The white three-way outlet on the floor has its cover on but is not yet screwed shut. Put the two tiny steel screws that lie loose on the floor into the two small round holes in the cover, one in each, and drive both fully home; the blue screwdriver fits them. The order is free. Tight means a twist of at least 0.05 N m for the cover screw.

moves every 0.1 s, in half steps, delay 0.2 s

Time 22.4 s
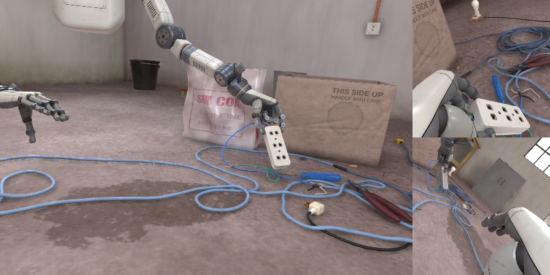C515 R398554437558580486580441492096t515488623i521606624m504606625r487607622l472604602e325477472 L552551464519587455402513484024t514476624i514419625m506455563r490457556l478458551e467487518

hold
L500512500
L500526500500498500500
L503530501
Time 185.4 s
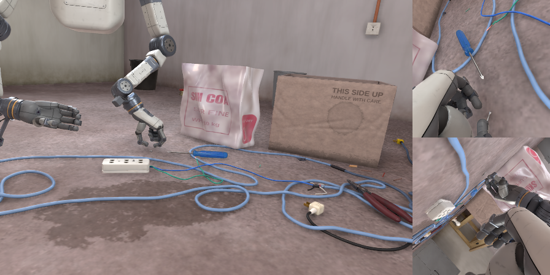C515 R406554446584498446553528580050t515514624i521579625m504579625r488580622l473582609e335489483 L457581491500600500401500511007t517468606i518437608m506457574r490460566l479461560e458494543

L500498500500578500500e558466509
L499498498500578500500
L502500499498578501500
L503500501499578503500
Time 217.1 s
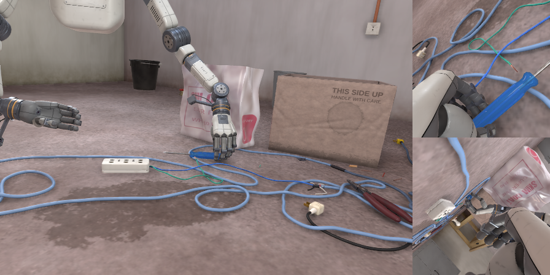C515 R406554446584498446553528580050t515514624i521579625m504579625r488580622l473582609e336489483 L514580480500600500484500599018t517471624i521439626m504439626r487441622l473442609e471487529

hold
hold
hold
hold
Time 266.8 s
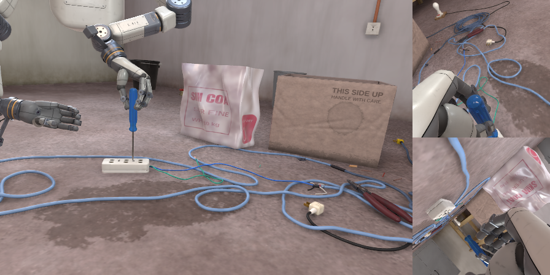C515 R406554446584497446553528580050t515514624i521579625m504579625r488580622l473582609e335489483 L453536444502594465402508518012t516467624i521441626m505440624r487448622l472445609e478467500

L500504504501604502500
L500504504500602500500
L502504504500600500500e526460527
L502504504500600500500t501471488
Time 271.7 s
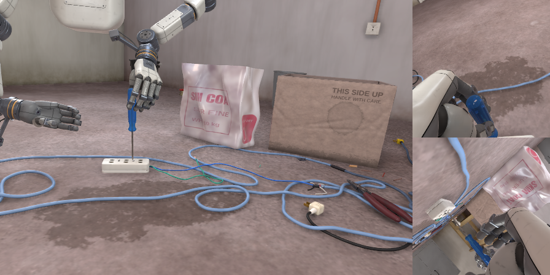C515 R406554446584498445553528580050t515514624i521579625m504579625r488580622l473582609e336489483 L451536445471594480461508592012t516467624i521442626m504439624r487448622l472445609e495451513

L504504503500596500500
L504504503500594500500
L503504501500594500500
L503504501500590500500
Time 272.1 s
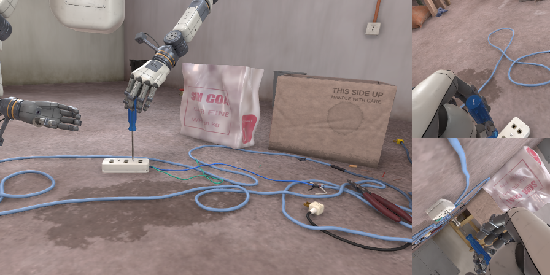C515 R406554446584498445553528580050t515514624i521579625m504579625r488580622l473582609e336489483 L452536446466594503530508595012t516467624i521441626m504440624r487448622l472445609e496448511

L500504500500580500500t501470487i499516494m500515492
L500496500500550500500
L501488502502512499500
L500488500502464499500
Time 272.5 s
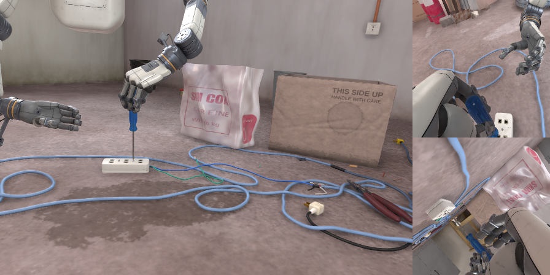C515 R406554446584498446553528580050t515514624i521579625m504579625r488580622l473582609e336488483 L452536446474594523582508557012t516467624i521441626m504440624r487448622l472445609e485453498

L500496500502426499500
L501498502501408502500
L501496502501404502500
L498496501500406500500
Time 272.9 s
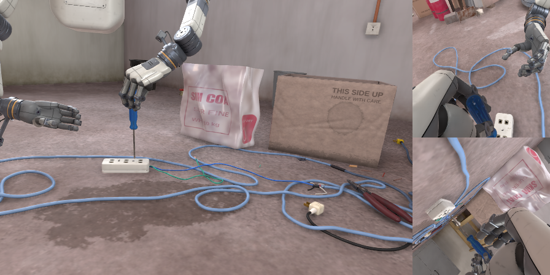C515 R406554446584498446553528580050t515514624i521579625m504579625r488580622l473582609e336489483 L452535446471594519569506572011t515467624i522441626m502440624r487448622l472445609e490450503

L497496499498406501500i498517493m502516492
L498498501500406500500e504510516
L502502504501402497500
L503504505503402496500e481544486
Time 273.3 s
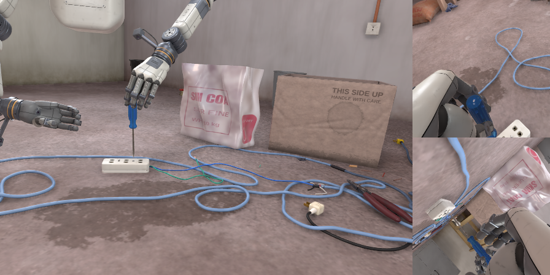C515 R406554446584498446553528580050t515514624i521579625m504579625r488580622l473582609e336488483 L452534446464593495505507600011t515467624i522441626m502440624r487448622l472445609e497445513

L499500503501400497500
L497500499499396498500e447558445
L499502498499396498500
L497502495499396498500e421562439
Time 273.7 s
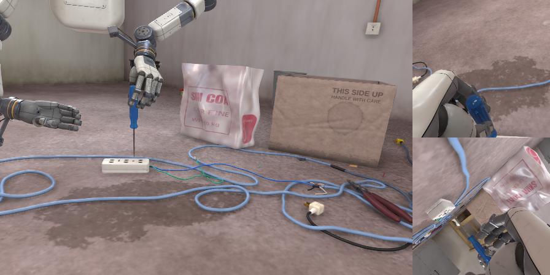C515 R406554446584498446553528580050t515514624i521579625m504579625r488580622l473582609e336489483 L452534446477594473436506577011t515467624i521441626m502440624r487448622l472445609e493453511

L497502495499396498500
L497500495499398498500
L498502496500404500500e414536460
L498502496500414500500
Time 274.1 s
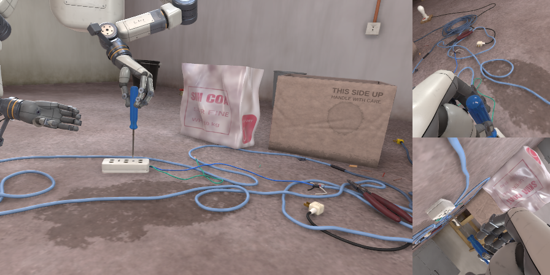C515 R406554446584498446553528580050t515514624i521579625m504579625r488580622l473582609e335489483 L453534445503593464401506509011t515467624i521441626m502440624r487448622l472445609e478466499

L499500498501448497500e449520487
L498500501
hold
hold
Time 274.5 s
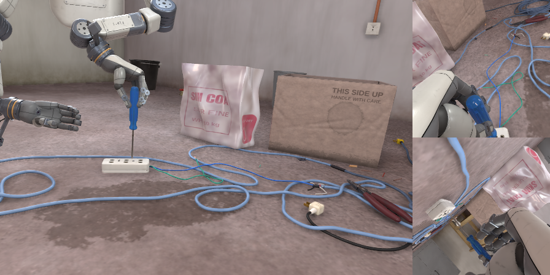C515 R406554446584498446553528580050t515514624i521579625m504579625r488580622l473582609e336488483 L453535445522594473412507452011t515467624i521441626m502440624r487448622l472445609e462473493

hold
L503502496
L505504493
L504504495
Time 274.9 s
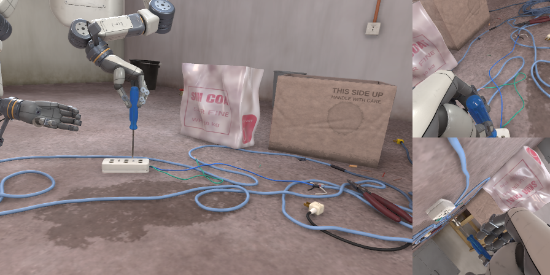C515 R406554446584498445553528580050t515514624i521579625m504579625r488580622l473582609e336488483 L453535445523593473413507452011t515467624i521441626m502440624r487448622l472445609e462473493

hold
L500506500
L500508500500506500500
L500506500500542500500
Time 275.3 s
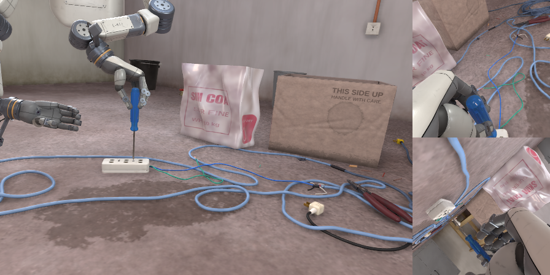C515 R406554446584498446553528580050t515514624i521579625m504579625r488580622l473582609e336488483 L454536445523593473413507452011t515467624i521441626m502440624r487448622l472445609e462473493

L500506500501582502500
L498506501501602502500t500471487m503516492e590466539
L497506504501606502500
L497506504501604502500e583448548
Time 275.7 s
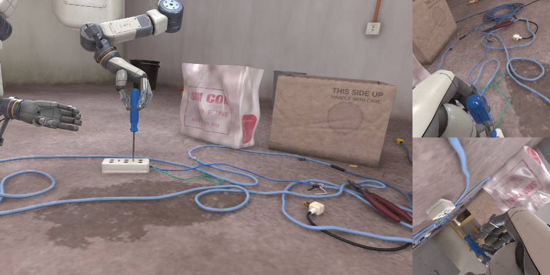C515 R406554446584497446553528580050t515514624i521579625m504579625r488580622l473582609e336488483 L453536444510593465401507490011t515467624i521441626m502440624r487448622l472445609e469472496

L497506504501606502500
L497506504500604500500e567442552
L498506505500604500500
L498504505502604499500
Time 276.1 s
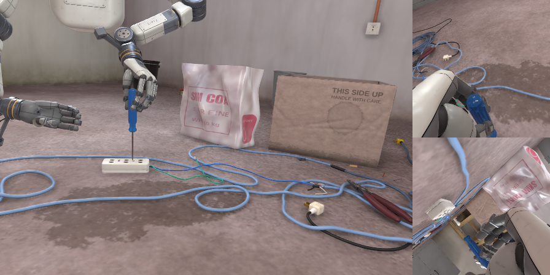C515 R406554446584497446553528580050t515514624i521579625m504579625r488580622l473582609e336488483 L452536443483593468422507562011t515467623i521441626m503440624r487448622l472445609e487461506

L498506505502602499500e524456519
L497506504501600502500
L500504504501602502500
L501506506500600500500
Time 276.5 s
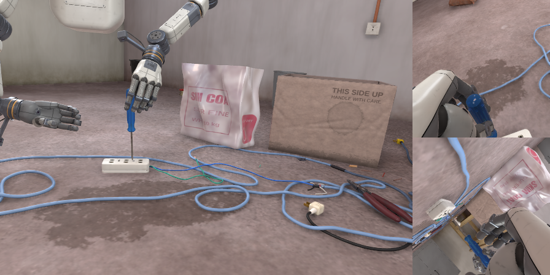C515 R406554446584498445553528580050t515514624i521579625m504579625r488580622l473582609e336488483 L451536444467594488486507599011t515467623i521441626m503440624r487448622l472445609e496450513

L503506505500600500500e472520458
L500506504500600500500
L500506504500596500500
L500502504500576500500
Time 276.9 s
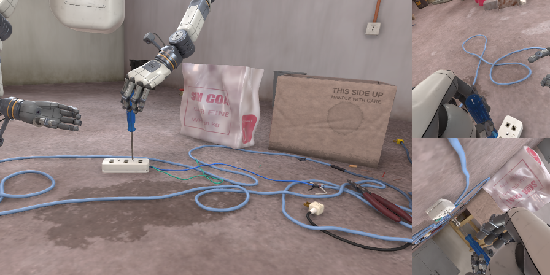C515 R406554446584498446553528580050t515514624i521579625m504579625r488580622l473582609e336488483 L451536445467594514555507583011t515466623i521441626m503440624r487448622l472445609e493448507

L500494504500538500500
L501490502501492502500
L504490498501442502500
L504494498501410502500
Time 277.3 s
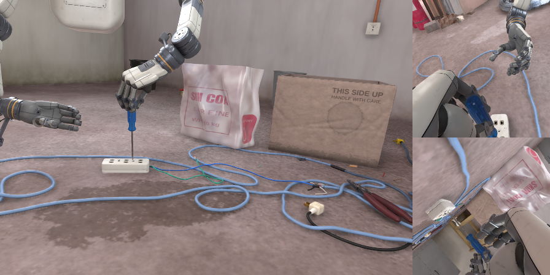C515 R406554446584498446553528580050t515514624i521579625m504579625r488580622l473582609e336489483 L451535447476594526584507553011t514466623i521441626m503439624r487448622l472445609e483453496

L502496499501400502500
L503496501501400502500
L501498502500402500500
L500498500500406500500
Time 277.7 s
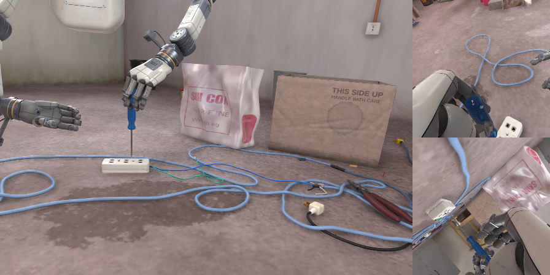C515 R405554446584498445553528580050t515514624i521579625m504579625r488580622l473582609e336488483 L451534446464593507535507593011t514466623i521441626m503439624r487448622l472445609e494448509

L500500500499404498500
L502502504501402497500
L501500502501400497500
L500500500501396497500e453558453
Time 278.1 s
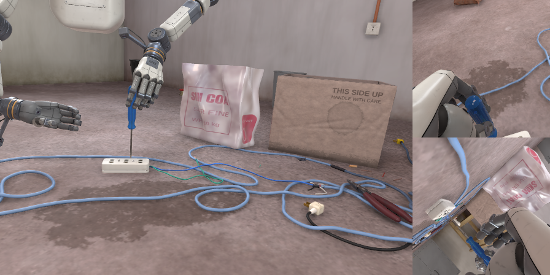C515 R406554446584498446553528580050t515514624i521579625m504579625r488580622l473582609e336488483 L451534445468593481464507593011t514466623i521441626m503439624r487448622l472445609e497448514

L500502500499398498500
L499502498499396498500e424560441
L499502498499396498500
L498502496499398498500
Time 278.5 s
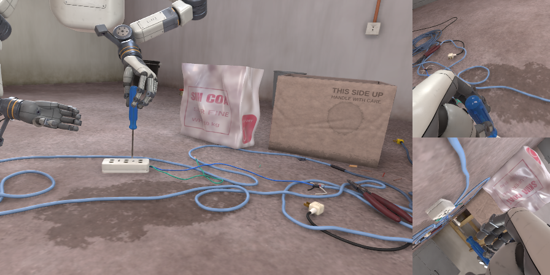C515 R406554446584498446553528580050t515514624i521579625m504579625r488580622l473582609e336489483 L452534445490593464409507541011t514466623i521441626m503439624r487448622l472445609e487460506

L499504498502404499500e415540458
L498502496502410499500
L499500498500436500500e438526484
L499500503500472500500
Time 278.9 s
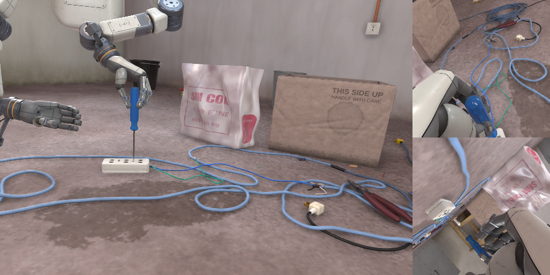C515 R406554446584498446553528580050t515514624i521579625m504579625r488580622l473582609e336489483 L453535445517593468405507469011t514466623i521441626m503439624r487448622l472445609e469471495

hold
hold
L499500498t503471487i499518493m502516492
hold
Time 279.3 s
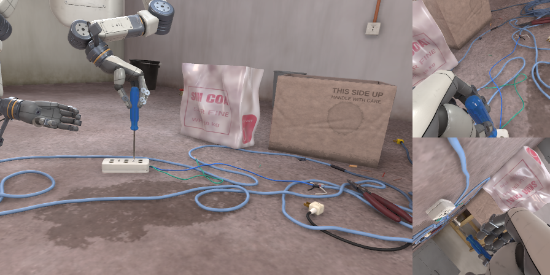C515 R406554446584498445553528580050t515514624i521579625m504579625r488580622l473582609e336488483 L453535445524593472414507450011t514466623i521441626m503439624r487448622l472445609e461474493

hold
L496502502
L496502505
L497502504
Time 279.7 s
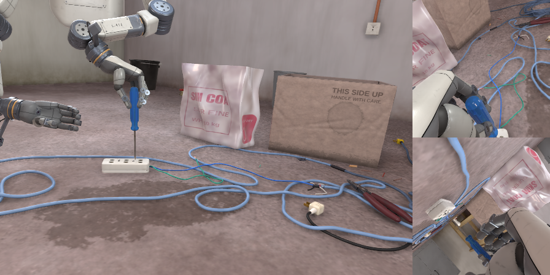C515 R406554446584498446553528580050t515514624i521579625m504579625r488580622l473582609e336488483 L453535445524593472414507450011t514467623i522442626m505439624r487448622l472445609e461474493

L500504500
L500506500
L500506500500512500500
L503504501500552500500t504471487m500516492
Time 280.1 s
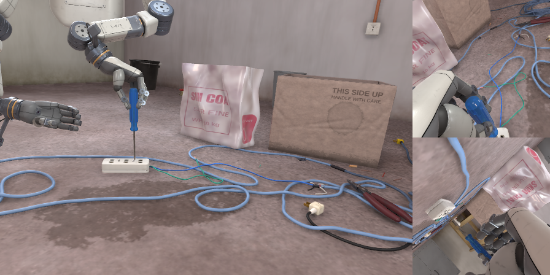C515 R406554446584498446553528580050t515514624i521579625m504579625r488580622l473582609e336488483 L453536446524593472413507450011t514467623i522442626m505439624r487448622l472445609e461474494

L505502502500588500500
L505502504500600500500
L504502503501602502500e591452546
L504502503501602502500
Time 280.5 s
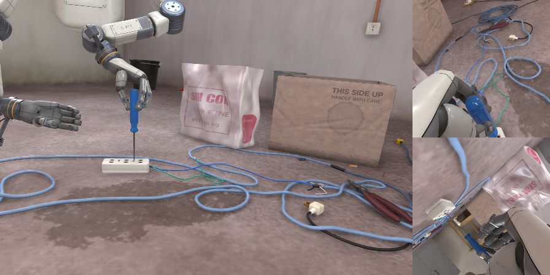C515 R406554446584498446553528580050t515514624i521579625m504579625r488580622l473582609e336488483 L453537445509593464401507493011t514467623i522442626m504439624r487448622l472445609e470473498

L505502502500602500500
L504502500500600500500e564438549
L504502498501600502500
L503502496501596502500t505471487
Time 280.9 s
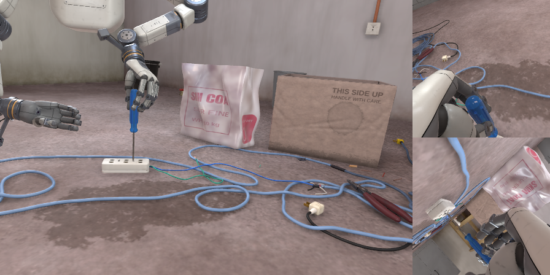C515 R406554446584497446553528580050t515514624i521579625m504579625r488580622l473582609e336489483 L453537446482593468424508564011t515467623i522442626m504439624r487448622l472445609e488462509

L504504495500594500500e521456513
L503502494498594501500
L503502494501594502500
L502502495501596502500
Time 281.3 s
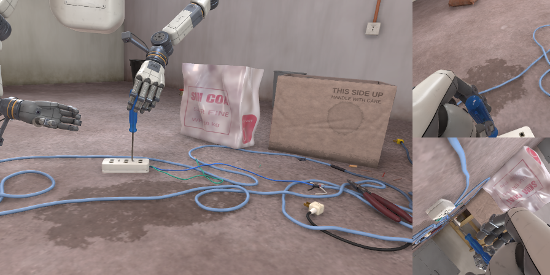C515 R405554446584498445553528580050t515514624i521579625m504579625r488580622l473582609e336489483 L452537446466593488485508599011t516467623i522442626m504439624r487448622l472445609e497450516

L499502494500594500500
L499502494500590500500
L499502494500582500500
L496502493500574500500
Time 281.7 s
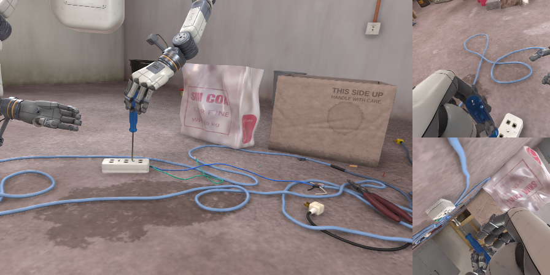C515 R406554446584498446553528580050t515514624i521579625m504579625r488580622l473582609e336489483 L453537446466593514554507584011t516467623i522442626m504439624r487448622l472445609e494450509

L494496494501550502500
L495488496501516502500
L498488496500476500500i497519492
L498492501501442497500
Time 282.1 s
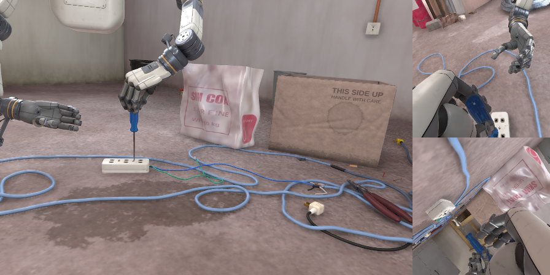C515 R406554446584498446553528580050t515514624i521579625m504579625r488580622l473582609e336489483 L453536446475593527585507553011t516467623i522442626m504439624r487448622l472445609e482455495

L498496501499422498500
L499496503500412500500i501517493
L500496504500408500500
L499496503498406501500
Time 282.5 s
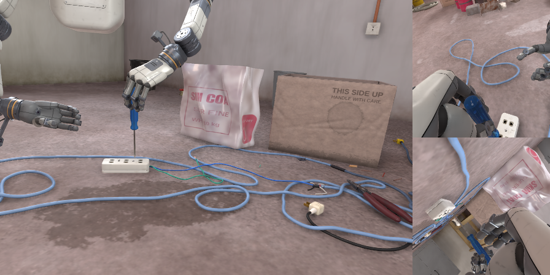C515 R406554446584498445553528580050t515514624i521579625m504579625r488580622l473582609e336489483 L453535446467593514554506584012t516467623i518441626m503440624r487448622l472445609e492450505

L496498502498406501500t501471487i500518493
L497500504500404500500e501522518
L500500504501404497500
L501502506503402496500
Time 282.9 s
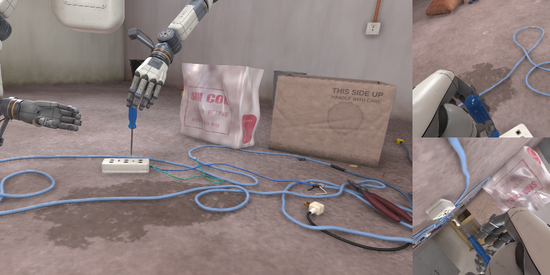C515 R406554446584498446553528580050t515514624i521579625m504579625r488580622l473582609e336489483 L452534445464593488486507599011t517467623i520441626m504440624r487448622l472445609e497445514

L498500501501402497500
L497502499499402498500e445560446
L497502499499398498500
L496500497499396498500e417560441
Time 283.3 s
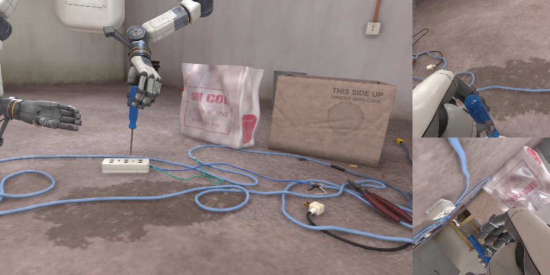C515 R406554446584498446553528580050t515514624i521579625m504579625r488580622l473582609e336488483 L453534446481593469424506564011t516467623i520441626m504440624r487448622l472445609e492456512

L495502496499396498500
L494502494499396498500
L494502494499398498500
L496500497500422500500
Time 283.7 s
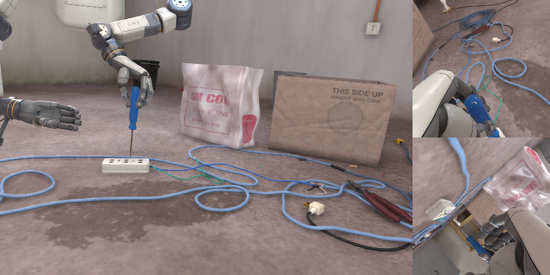C515 R406554446584498445553528580050t515514624i521579625m504579625r488580622l473582609e336488483 L453535446508593464400506493011t516467623i520441626m504440624r487448622l472445609e476469500

L498500501502466499500t500471487
hold
hold
hold
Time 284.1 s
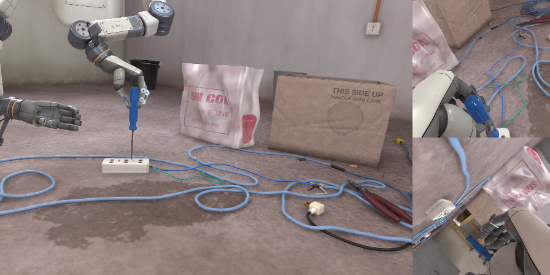C515 R406554446584498446553528580050t515514624i521579625m504579625r488580622l473582609e336488483 L453535446524593473414507450011t516467623i520441626m504439624r487448622l472445609e461475494

hold
L503500505
L506502511
hold
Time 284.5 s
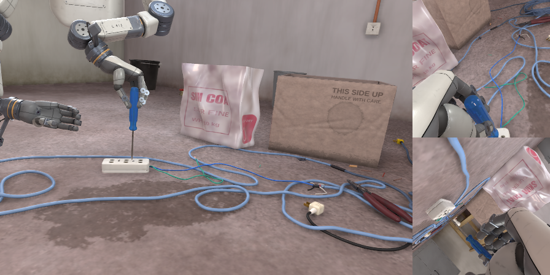C515 R406554446584498446553528580050t515514624i521579625m504579625r488580622l473582609e336488483 L453535446523593472413507451011t515466623i520441626m504439624r487448622l472445609e461475494

L501502502
L500504500
L502508499500506500500
L505506497498542501500
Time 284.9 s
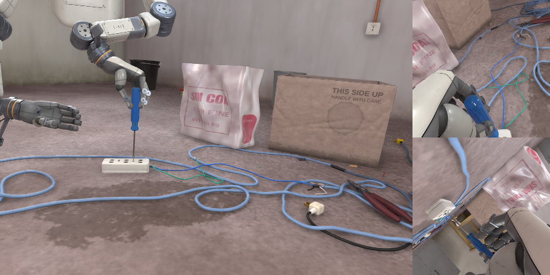C515 R406554446584498446553528580050t515514624i521579625m504579625r488580622l473582609e336488483 L454536447523593472413507451011t515466623i520441626m504439624r487448622l472445609e462475495

L508504498500582500500
L507504501501602502500e591462541
L506504499501606502500
L505506497501604502500
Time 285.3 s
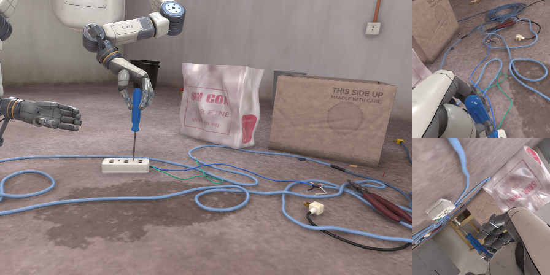C515 R406554446584498446553528580050t515514624i521579625m504579625r488580622l473582609e336488483 L454536446511593464401507488011t515466623i520441626m504439624r487448622l472445609e470474499

L504506495502604499500e576440552
L503506496502602499500
L502502495500602500500e551440543
L500502496501602502500
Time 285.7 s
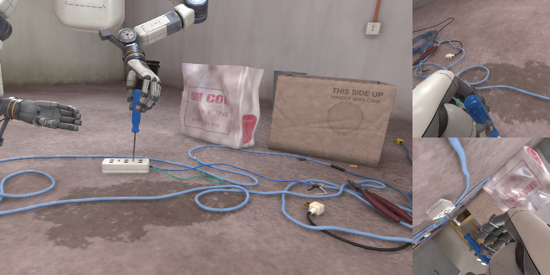C515 R406554446584497445553528580050t515514624i521579625m504579625r488580622l473582609e336488483 L455537445483593468421507561011t515466623i520441626m504439624r487448622l472445609e488462509

L499502494501600502500
L497504495500598500500
L497504495498598501500
L495502496500600500500e479496450
